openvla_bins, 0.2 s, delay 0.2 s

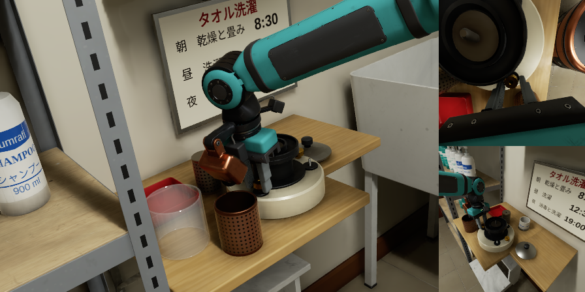R 76 73 912, 24 84 48, 75 16 -65, 31. Camera 518, -16 -90 -40

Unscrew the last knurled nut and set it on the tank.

128 128 128 126 116 122 38
